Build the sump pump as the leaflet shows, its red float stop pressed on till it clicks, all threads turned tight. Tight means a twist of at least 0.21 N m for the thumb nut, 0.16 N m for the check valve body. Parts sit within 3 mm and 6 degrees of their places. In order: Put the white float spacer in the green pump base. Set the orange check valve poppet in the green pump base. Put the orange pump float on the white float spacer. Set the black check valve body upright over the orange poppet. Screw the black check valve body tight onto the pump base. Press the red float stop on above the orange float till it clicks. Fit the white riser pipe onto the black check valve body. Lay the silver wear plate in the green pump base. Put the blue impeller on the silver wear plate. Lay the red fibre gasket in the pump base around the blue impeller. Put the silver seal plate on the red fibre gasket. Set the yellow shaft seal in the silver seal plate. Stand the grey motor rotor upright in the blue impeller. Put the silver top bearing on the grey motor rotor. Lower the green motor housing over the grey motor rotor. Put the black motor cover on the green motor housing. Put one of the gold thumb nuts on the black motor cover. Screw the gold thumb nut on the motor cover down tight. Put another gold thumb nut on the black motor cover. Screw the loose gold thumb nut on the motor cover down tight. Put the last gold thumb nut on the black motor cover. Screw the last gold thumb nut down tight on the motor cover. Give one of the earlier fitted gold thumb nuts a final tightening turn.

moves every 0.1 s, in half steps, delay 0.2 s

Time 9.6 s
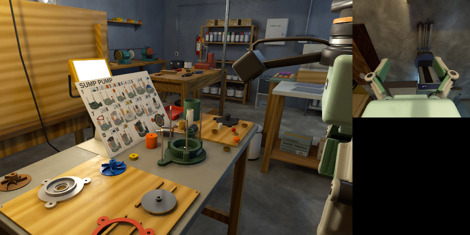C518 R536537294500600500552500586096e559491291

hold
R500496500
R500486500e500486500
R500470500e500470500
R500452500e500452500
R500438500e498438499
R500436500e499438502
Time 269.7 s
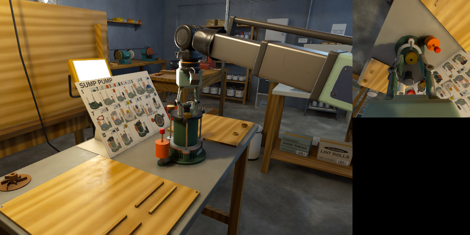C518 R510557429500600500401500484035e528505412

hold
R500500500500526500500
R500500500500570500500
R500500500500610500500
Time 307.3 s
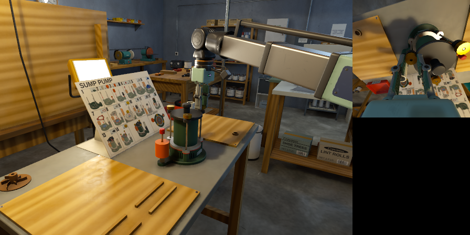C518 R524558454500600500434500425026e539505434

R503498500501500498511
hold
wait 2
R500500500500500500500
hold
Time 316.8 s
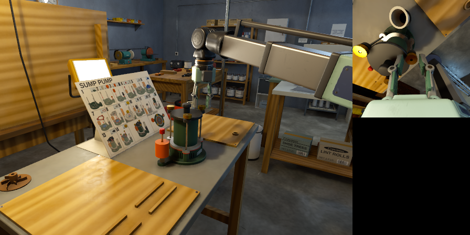C518 R524557453500600500595500531037e539505434

R500500500500358500500
R500500500500358500500
R500500500500358500500
R500500500500358500500
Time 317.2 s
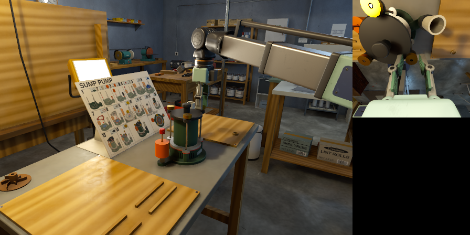C518 R524557453500600500531500595037e539505434

R500500500500358500500
R500500500501358498500
R500500500501358498500
R500500500500360500500
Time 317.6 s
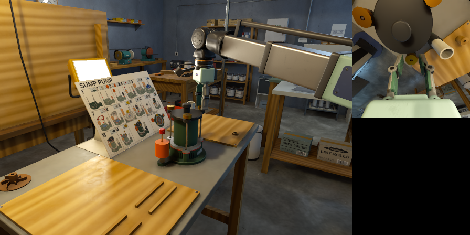C518 R524557453500600500459500591037e539505434

R500500500500360500500
R500500500500366500500
R500500500500404500500
R500500500500448500500
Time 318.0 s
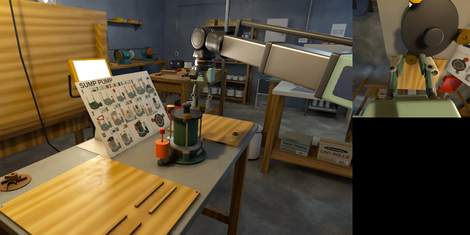C518 R524557453500600500405500532037e539505434

hold
R500500500500496500463
hold
hold
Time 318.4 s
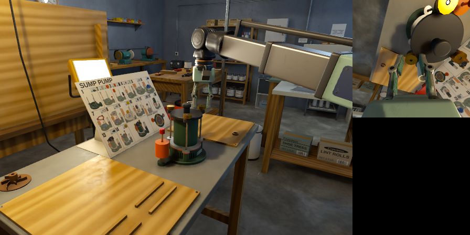C518 R524557453500600500400500500037e539505434

hold
hold
hold
R500500500500508500500
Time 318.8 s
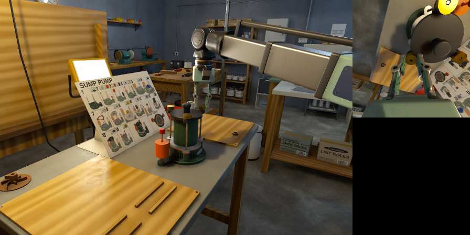C518 R524557453500600500400500500026e539505434

R500500500500546500500
R500500500500590500500
R500500500500624500500
R500500500500636500500
R500500500500640500500
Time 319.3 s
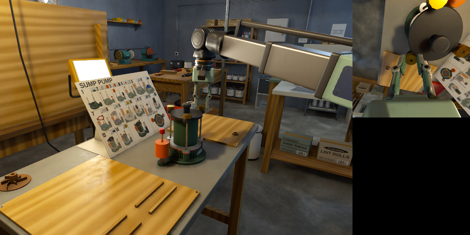C518 R524557453500600500403500522026e539505434

R500500500500642500500
R500500500500642500500
R500500500500642500500
R500500500500642500500
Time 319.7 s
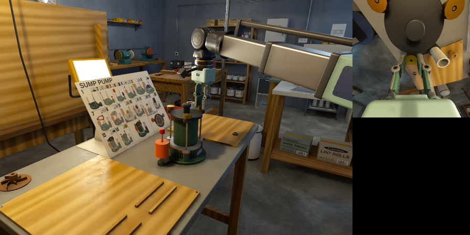C518 R524557453500600500458500591026e539505434

R500500500500642500500
R500500500500642500500
R500500500500642500500
R500500500500642500500
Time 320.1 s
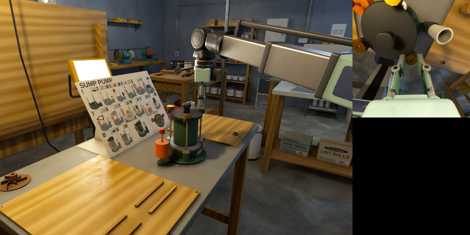C518 R524558454500600500539500592026e539505434

R500500500500642500500
R498498499500642500500
R498498499500642500500
R498498499500642500500
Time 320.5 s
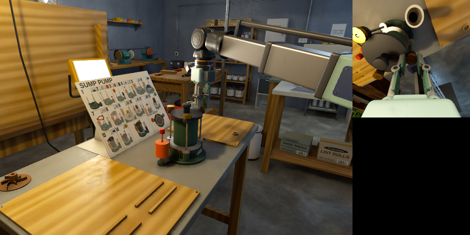C518 R524558454500600500591500542026e539505434

R498498499500642500500
R498498499500642500500
R498498499500642500500
R498498499500642500500
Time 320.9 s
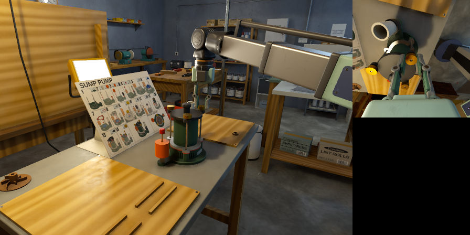C518 R524558454500600500592500461026e539505434

R498498499500642500500
R498498499500642500500
R498498499500642500500
R498498499500642500500
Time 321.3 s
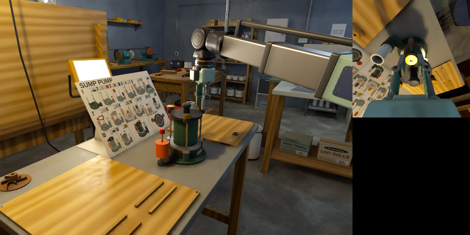C518 R524558454500600500533500405026e539505434

R498498499500634500500
R498498499500596500500
hold
hold
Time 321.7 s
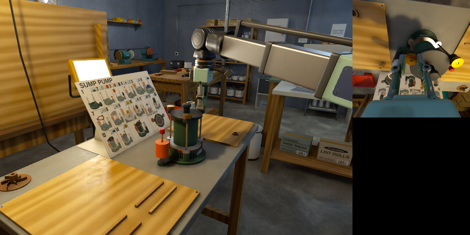C518 R524558453500600500445500416026e539505434

hold
hold
hold
R498498499500500500511
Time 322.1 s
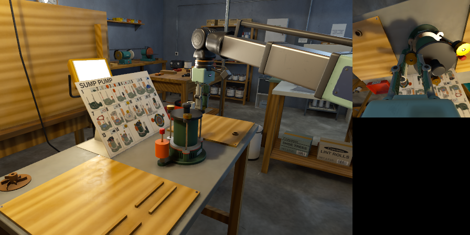C518 R524558453500600500434500425026e539505434

hold
hold
hold
R500500503500474500500
R502500501500430500500
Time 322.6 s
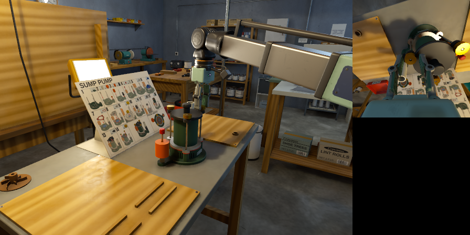C518 R524557453500600500434500425037e539505434

R500500500500390500500
R500500500501368498500
R500500500500362500500
R500500500500360500500
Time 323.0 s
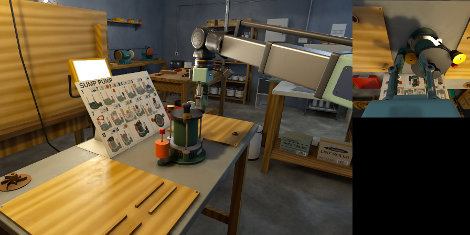C518 R524557453500600500461500408037e539505434

R500500500500358500500
R500500500500358500500
R500500500500358500500
R500500500500358500500
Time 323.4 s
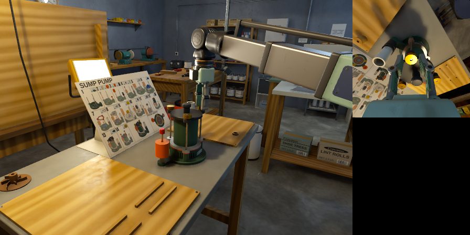C518 R524557453500600500541500409037e539505434

R500500500500358500500
R500500500500358500500
R500500500500358500500
R500500500500358500500
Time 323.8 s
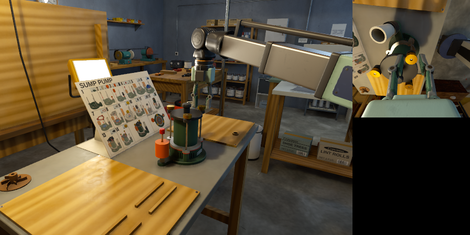C518 R524557453500600500595500469037e539505434

R500500500500358500500
R500500500501358498500
R500500500501358498500
R500500500500358500500
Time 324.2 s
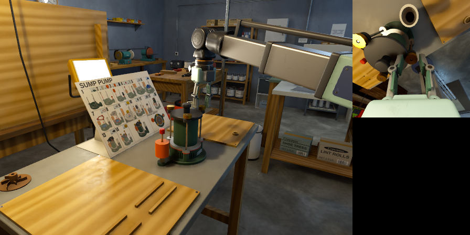C518 R524557453500600500586500550037e539505434

R500500500500358500500
R500500500500358500500
R500500500500358500500
R500500500500358500500
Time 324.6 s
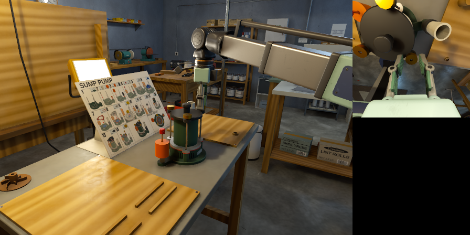C518 R524557453500600500510500599037e539505434

R500500500500358500500
R500500500501358498500
R500500500501358498500
R500500500500358500500
